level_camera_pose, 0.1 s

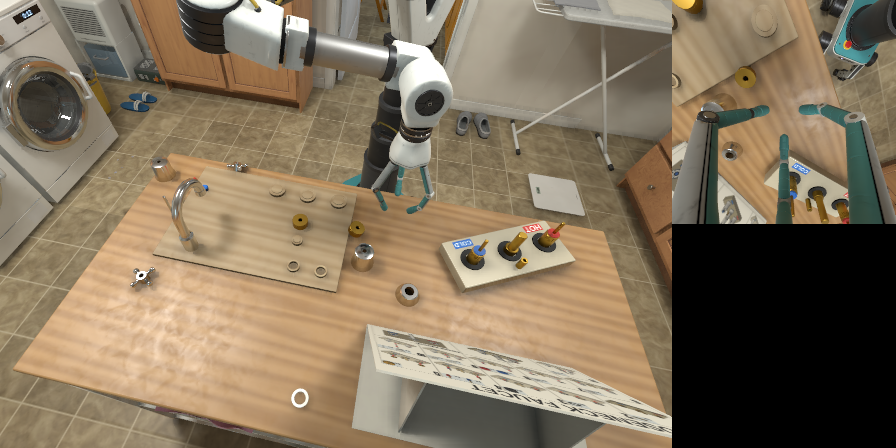R 177 602 505, 4 100 -1, 93 -3 37, 52, tips 0 -32 199, 28 16 200, -28 16 199. Base. Camera 698, 4 81 59, 100 -5 0
R544651376504600499593497537052t500500500i500500500m500500500 B500500500

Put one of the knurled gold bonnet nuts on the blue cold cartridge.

R526652376502600500583498555052i499500499
